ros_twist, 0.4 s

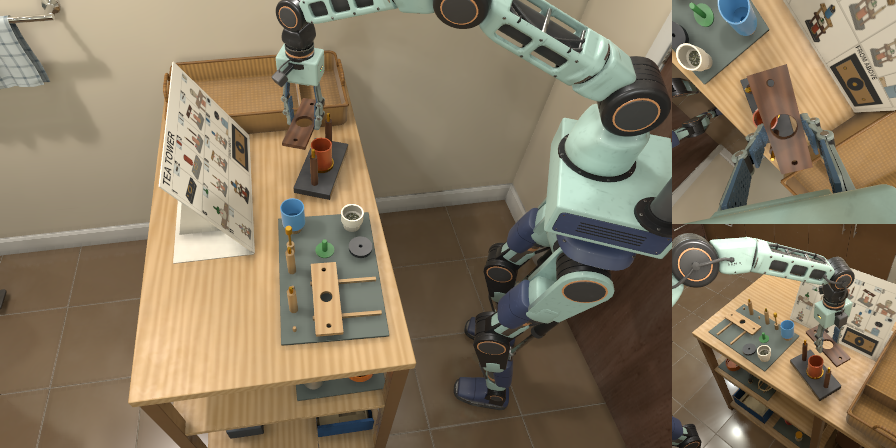R 682 -28 176, 0 0 -100, 100 6 0, 57. Base. Camera 308 851 969, 19 -58 -79, -95 -31 0

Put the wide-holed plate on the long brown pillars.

twist: {linear: {x: -0.090, y: -0.006, z: -0.008}, angular: {x: 0.00, y: 0.01, z: -0.02}}
gripper: {position: 0.052}
cmd_vel: {linear: {x: 0.000, y: 0.000}, angular: {z: 0.000}}
